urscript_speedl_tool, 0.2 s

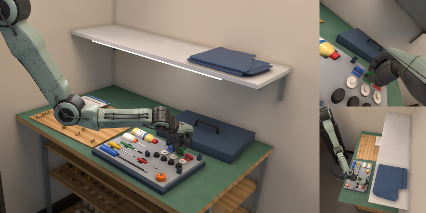R 135 759 1314, 14 98 15, 63 -20 75, 8, tips 20 43 148, 31 69 150, 8 70 150, -13 52 67. Base. Camera 1625, 3 40 92, 100 -6 0

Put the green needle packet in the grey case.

speedl(in_tool([0.004, -0.006, 0.023, -0.01, 0.01, 0.02]), a=5)
rq_move(255)
set_thumb([0.000, 0.000, 0.000])
set_index([0.000, 0.000, 0.000])
set_middle([0.000, 0.000, 0.000])
set_ring([0.000, 0.000, 0.000])
set_base([0.000, 0.000, 0.00])
